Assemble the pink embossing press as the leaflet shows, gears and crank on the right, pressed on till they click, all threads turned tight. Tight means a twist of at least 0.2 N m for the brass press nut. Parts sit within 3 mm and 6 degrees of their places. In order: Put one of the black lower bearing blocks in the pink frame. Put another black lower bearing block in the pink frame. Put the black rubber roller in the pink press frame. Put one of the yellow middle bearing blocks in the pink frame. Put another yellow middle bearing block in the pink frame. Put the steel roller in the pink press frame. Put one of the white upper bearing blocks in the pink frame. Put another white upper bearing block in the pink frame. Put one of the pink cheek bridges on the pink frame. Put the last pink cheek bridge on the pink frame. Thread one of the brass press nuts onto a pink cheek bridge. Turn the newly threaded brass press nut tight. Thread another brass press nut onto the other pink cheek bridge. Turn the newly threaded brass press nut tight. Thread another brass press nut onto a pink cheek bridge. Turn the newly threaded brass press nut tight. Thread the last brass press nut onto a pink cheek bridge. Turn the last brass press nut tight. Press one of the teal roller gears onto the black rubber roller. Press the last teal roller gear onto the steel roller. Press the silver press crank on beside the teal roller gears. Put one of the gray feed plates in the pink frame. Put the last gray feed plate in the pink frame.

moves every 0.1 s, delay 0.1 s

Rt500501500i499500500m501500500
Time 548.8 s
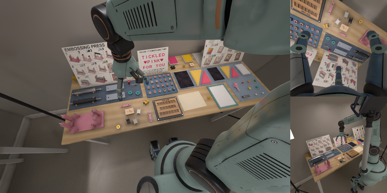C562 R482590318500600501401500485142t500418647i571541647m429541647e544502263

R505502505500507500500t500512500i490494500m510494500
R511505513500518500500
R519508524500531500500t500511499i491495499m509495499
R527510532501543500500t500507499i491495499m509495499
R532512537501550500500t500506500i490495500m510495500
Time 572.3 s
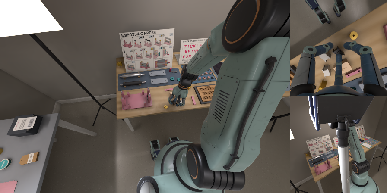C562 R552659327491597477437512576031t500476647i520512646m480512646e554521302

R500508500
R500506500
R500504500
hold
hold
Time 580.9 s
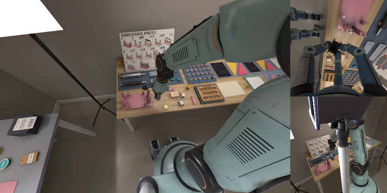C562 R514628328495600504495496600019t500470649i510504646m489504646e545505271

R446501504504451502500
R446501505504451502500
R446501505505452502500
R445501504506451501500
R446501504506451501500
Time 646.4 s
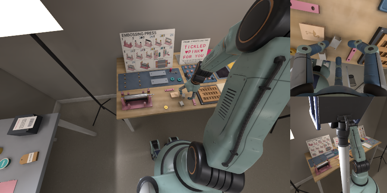C562 R576658346500600500599500483054t500464647i530517647m470517647e563522302

R500500500500501500500m506497501
Ri492495500m508495500
R500500500500500500500i491495499m509495499
Ri491495498m509495498
Ri494496499
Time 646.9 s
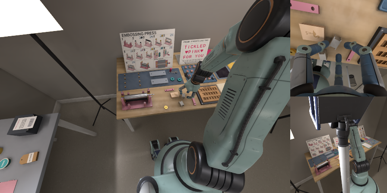C562 R576658346500600500598500482038t500464647i520511648m480511648e563522302

hold
hold
R500506501
R500511501500499500500
R500512501
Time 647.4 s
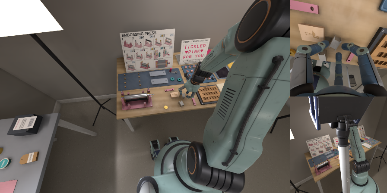C562 R576660346500600500599500483032t500464647i515509647m484509646e563523304

R500510500
R500507500
R500505500
hold
hold
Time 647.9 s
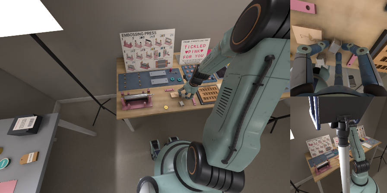C562 R576664346500600500599500483032t500464647i515509647m484509646e564525306

hold
Rt500507501i497498499m504498500
hold
Rt500508501i497499500
Rt500509500
Rt500509499i498499500m501499500
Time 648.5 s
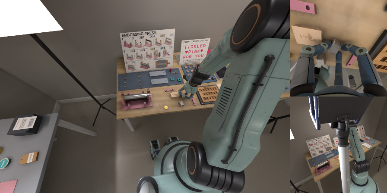C562 R576664346500600500599500483023t500472648i513508647m488508647e564525306

Rt500510499i497497500m501497500
Rt500512498i497495499m502495500
Rt500514496i496493498m503493499
Rt500517493i496491496m503491498
Rt500518492i498490496m504489496
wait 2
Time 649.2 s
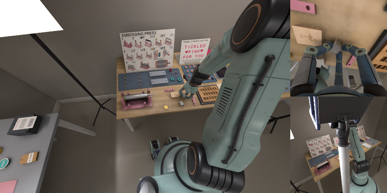C562 R576663346500600500599500483020t500476649i512509647m488509648e564525306

R498491500500498500500
R495481499500493500500i499496499
R485477498501479501500i499493498
R475477497501465502500i499491498
R469478497502456502500i498489497m503490497
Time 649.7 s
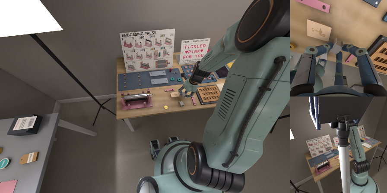C562 R570654345499600501599501513021t500476648i512510647m488509648e560519299

R467481497502453501500i496489496
R466482497502451501500i495488495
R465482496502451502500
R466482496503452502500
R466482497503451501500
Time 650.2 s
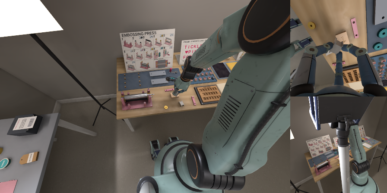C562 R551644343495600504551499586020t500476648i512509647m488509648e552512289

R465482496504450501500
R465483496504451501500
R466482497504451500500
R466482497505451500500
R466482496505451500500
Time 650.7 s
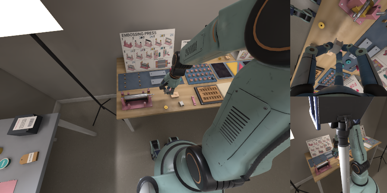C562 R532634341492599506461491592020t500476648i512509647m488509648e548508280

R465482496505451500500
R466482497506452500500
R466482497506452499500
R466483496506452499500
R467486497507454499500
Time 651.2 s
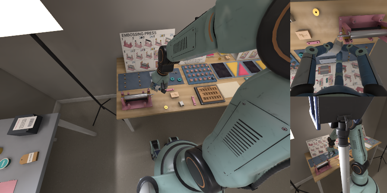C562 R513625338488599508404487523020t500476648i512509647m488509648e545505273

R475500497505465499500
R485515498503479500500
R494522500501491500500
R499518500
R500512499500500501500
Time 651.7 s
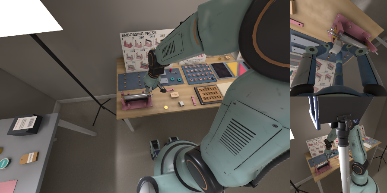C562 R506630337487599508402488486020t500476648i512509647m488509648e542507276

R501507500
R501504500
hold
hold
hold
R501502500502500501500
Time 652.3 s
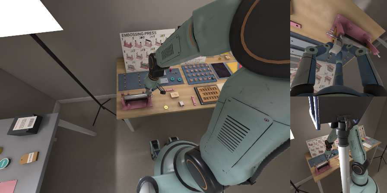C562 R506633337486599508402487486020t500476648i512509647m488509648e541508279

R501505500503501502500
R501506499
R501505499501500500500
R500503500
R499502500
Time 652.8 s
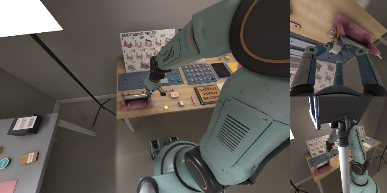C562 R506635337484598512402486487020t500476648i512509647m488509648e541508279

R498501499
R497501498499500498500
R496501498496499494500
R495502500495499490500
R497503502496499490500
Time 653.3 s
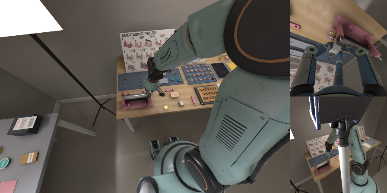C562 R505636337490599508401491486021t500476648i512509647m488509648e538510281

R499502502497499493500
R500502501
R499502501
R500502500500499500500
hold
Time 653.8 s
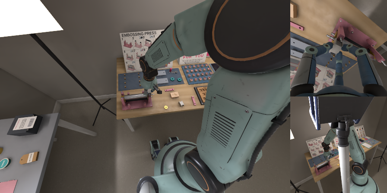C562 R505637337498600505401499485020t500476648i512509647m488509648e536511284

R500500500
hold
R500501500
R500506500500501500500
R500512500
R500513500
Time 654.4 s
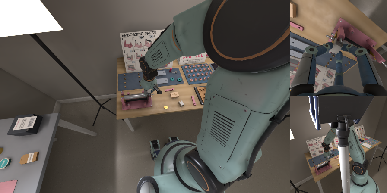C562 R505639337499600505401499486020t500476648i512509647m488509648e535512286

R500510500
R500505500
hold
hold
Rt500498499i504502500m498501500
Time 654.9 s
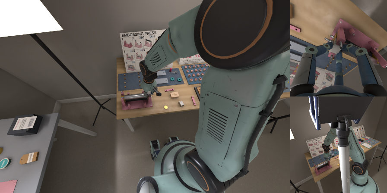C562 R505642337499600505401499486020t500476648i512509647m488509648e535513287

Rt500495498m496502500
Rt500495498i504502499m495503500
Rt500495498i505502500m495502501
Rt500490500i502501500m499500500
Ri500499501m501498500
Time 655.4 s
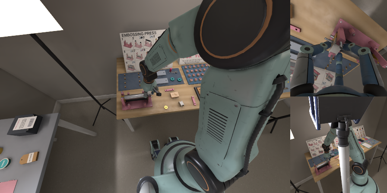C562 R505642337499600505401499486033t500467646i517512646m483512648e535513287

Rt500495501m501498499
Rt500500501i499498500
Rt500501500
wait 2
R498497500
R496490500i501499500
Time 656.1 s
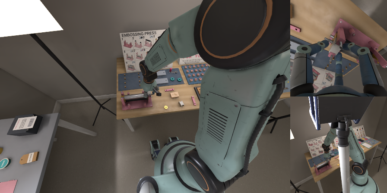C562 R504642337499600505401499486034t500463647i516510647m484510647e535513287

R496475500
R501464499t500501500m499500500
R513472497500499500500
R527487496499498500500
R539504494498497499500
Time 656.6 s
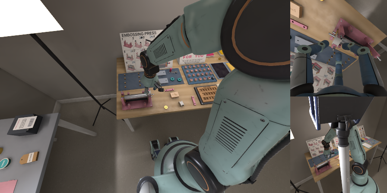C562 R509629336498600505401499484034t500464647i517509647m484510647e541508278

R546515493499496499500
R548520492499495499500
R550520492499495499500
R550520492499496499500
R549521492499496499500
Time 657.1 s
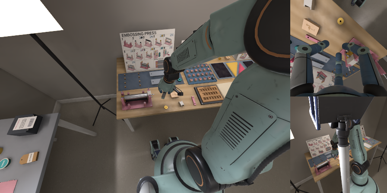C562 R536639332499600502403499476034t500464647i517509647m483510647e547508280

R549521492499495499500
R549521492499495499500
R545522493499496499500
R540524494499496498500
R526524496
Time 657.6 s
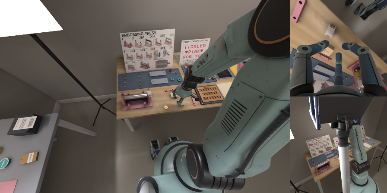C562 R560651329499600500405499468034t500464647i517509647m483510647e555512289

R511522498
R503514499
hold
hold
hold
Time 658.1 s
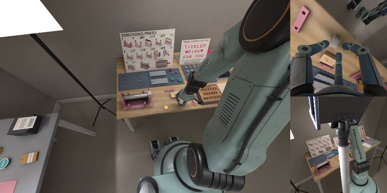C562 R564657328500600500405500467034t500464647i517509647m483510647e557515294

R500506500
R500512500
R500513500
R500511499
R500508499
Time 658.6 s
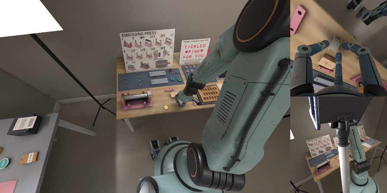C562 R564662328500600500406500467034t500464647i517509647m483510647e557519299

R500505500
hold
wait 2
Rt500507501i495498500m505497499
hold
Rt500508501
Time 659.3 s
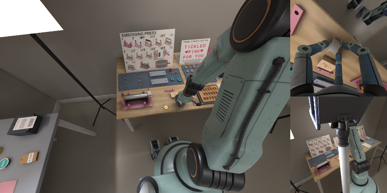C562 R564664328500600500405500467029t500467647i515509647m485509647e558519300

Rt500510500
Rt500510499m501499500
Rt500512498i498497499m502497500
Rt500514496i497495498m502495500
Rt500516494i496492497m503492498
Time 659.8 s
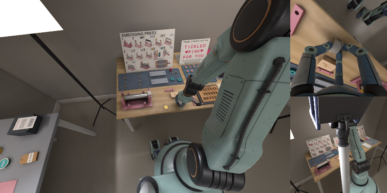C562 R564663328500600500406500467022t500475649i512510647m488510648e557519300

Rt500517492i496489496m503490497
Rt500518492i495488495m504488495
hold
hold
R500489500
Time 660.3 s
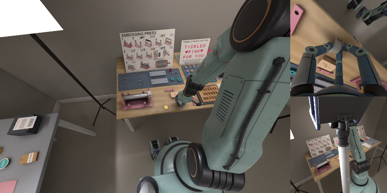C562 R564664328500600500405500467020t500476648i512509647m488509647e558519300

R500477500
R500462500
R499453500500501501500
R495451500500505501500
R488457501500512501500
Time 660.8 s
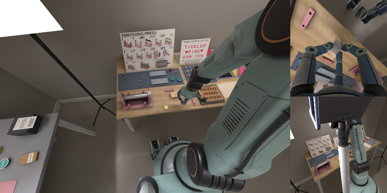C562 R563643328500600501405500470020t500476648i512509647m488509647e555508281

R476467502500524501500
R465476502500534502500
R457484502500542503500
R451488503500548503500
R449489503499551504500
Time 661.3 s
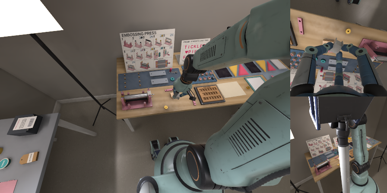C562 R546631329498600502403497526020t500476648i512509647m488509647e551504270

R448490502499551505500
R449490502499550505500
R449490503498551505500
R449490503498550506500
R449491502498550506500
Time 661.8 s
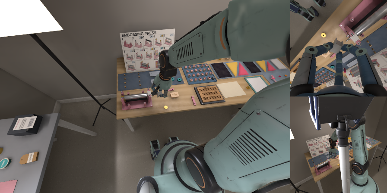C562 R516624330493600505475493597020t500476648i512509647m488509647e546504268

R449491502497549506500
R449490502496550506500
R448490503496550507500
R448490503496550507500
R448490502495551507500
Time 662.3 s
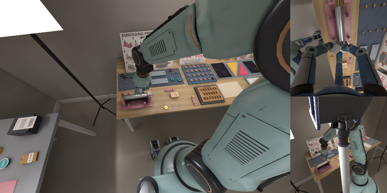C562 R488619330488599507563502578020t500476648i512509647m488509647e540506272

R449492502495549507500
R454498502495544507500
R461506502496537506500
R476521501497523504500
R490535500499510502500
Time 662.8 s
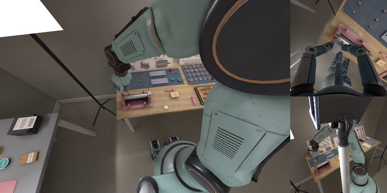C562 R466620331484598509598514516020t500476648i512509647m488509647e529510278

R498533500
R500523500
R501514500
R501508500
R500503500
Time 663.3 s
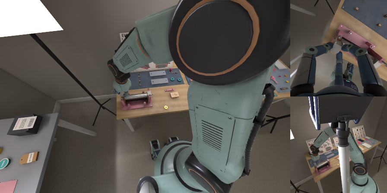C562 R466632331484598509598515513020t500476648i512509647m488509647e525514282

hold
hold
R500503500499500500500
R500506500498500500500
R500507501
R500506501
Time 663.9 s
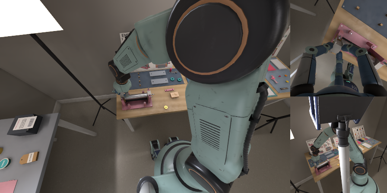C562 R466634331484598507598515513020t500476648i512509647m488509647e524515284

R500504500
hold
R498501498500500499500
R497500497499500498500
R496501499497499494500
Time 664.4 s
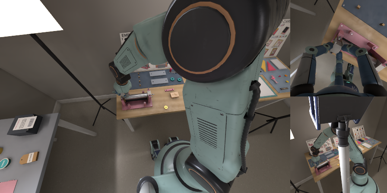C562 R465635331485599507598514513020t500476648i512509647m488509647e522516284

R496501501495499490500
R497501501495499490500
R500501501497499493500
R500502501498499497500
R499502501499499499500
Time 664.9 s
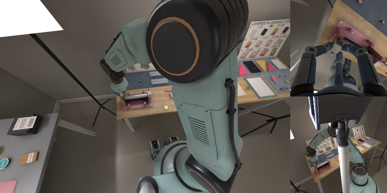C562 R465636331498600501599501514020t500476648i512509647m488509647e517520287

hold
hold
hold
R500507500
R500513500
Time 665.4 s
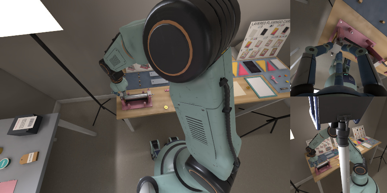C562 R464638331499600500599501515020t500476648i512509647m488509647e516521288

R500514500
R500510500
R500505500
hold
hold
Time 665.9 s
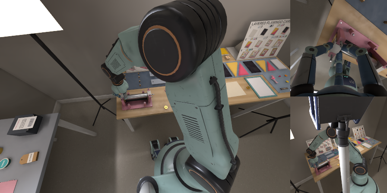C562 R464642331499600500599501515020t500476648i512509647m488509647e515522290

Rt500499499i504502500m496502500
Rt500495498
Rt500495498m496502500
Rt500495498i505502500m495502500
R500500500t500490500i502501500m498501500
Rt500491501i500499500m500499500
Rt500495501i499498500
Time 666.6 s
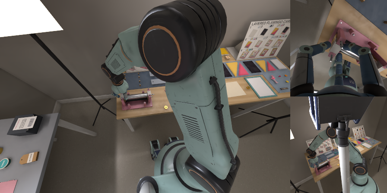C562 R464642331499600500599501515035t500466646i517512647m483512647e515522290

hold
Rt500501500i500499500m500499500
hold
Rt500501500
hold
R500499500t500506500i507503500m493503500
R502496500
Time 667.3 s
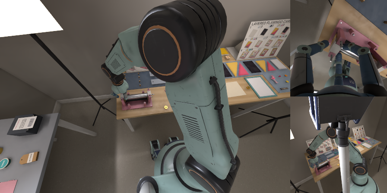C562 R464642331499600500599501515034t500464647i516510647m484510647e515522290

R504490501t500506500
R504475501t500506500
R502460500
R505455500500497500500
R513463500499491500500
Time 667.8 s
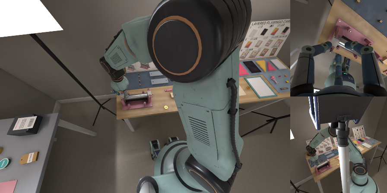C562 R466629331498600501599501516038t500473647i523513647m477513647e521516284

R530481501499479500500
R545500502500469500500
R552510502500464500500
R554512501500462499500
R554512501501462499500
